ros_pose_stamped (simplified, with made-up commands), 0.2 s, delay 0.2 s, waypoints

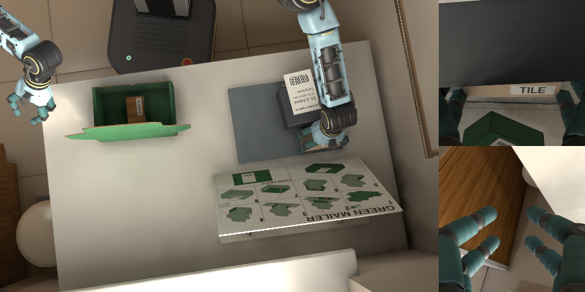R 501 -215 911, 44 -40 -81, 37 90 -24, 29, tips 18 -23 131, 19 23 131, -19 23 131, -19 -22 131. L 489 578 826, 14 4 -99, -26 96 0, 105, tips 19 60 131, 19 -61 132, -19 -60 132, -19 60 132. Base. Camera 685 307 2134, -12 -1 -99, -10 99 0
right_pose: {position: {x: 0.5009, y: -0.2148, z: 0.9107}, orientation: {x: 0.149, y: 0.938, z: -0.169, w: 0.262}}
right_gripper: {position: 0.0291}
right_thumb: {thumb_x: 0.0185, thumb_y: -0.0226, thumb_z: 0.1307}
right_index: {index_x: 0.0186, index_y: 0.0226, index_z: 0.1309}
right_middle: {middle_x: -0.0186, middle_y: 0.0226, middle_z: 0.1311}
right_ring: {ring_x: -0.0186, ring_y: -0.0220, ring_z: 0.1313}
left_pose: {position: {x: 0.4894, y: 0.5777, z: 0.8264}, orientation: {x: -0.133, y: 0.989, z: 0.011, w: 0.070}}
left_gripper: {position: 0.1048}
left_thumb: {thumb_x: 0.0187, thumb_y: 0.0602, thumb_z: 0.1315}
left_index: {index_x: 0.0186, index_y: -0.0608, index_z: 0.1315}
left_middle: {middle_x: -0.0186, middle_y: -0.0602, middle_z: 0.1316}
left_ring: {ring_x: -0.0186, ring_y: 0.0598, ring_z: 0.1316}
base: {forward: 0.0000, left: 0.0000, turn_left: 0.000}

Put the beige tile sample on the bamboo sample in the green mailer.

right_pose: {position: {x: 0.5012, y: -0.2155, z: 0.9104}, orientation: {x: 0.149, y: 0.938, z: -0.169, w: 0.262}}
right_gripper: {position: 0.0281}
right_index: {index_x: 0.0186, index_y: 0.0221, index_z: 0.1314}
right_middle: {middle_x: -0.0186, middle_y: 0.0230, middle_z: 0.1315}
left_pose: {position: {x: 0.4896, y: 0.5772, z: 0.8570}, orientation: {x: -0.134, y: 0.989, z: 0.011, w: 0.069}}
left_gripper: {position: 0.0898}
left_thumb: {thumb_x: 0.0187, thumb_y: 0.0412, thumb_z: 0.1345}
left_index: {index_x: 0.0186, index_y: -0.0298, index_z: 0.1344}
left_middle: {middle_x: -0.0186, middle_y: -0.0290, middle_z: 0.1344}
left_ring: {ring_x: -0.0186, ring_y: 0.0288, ring_z: 0.1343}
base: {forward: 0.0001, left: -0.0001, turn_left: 0.000}
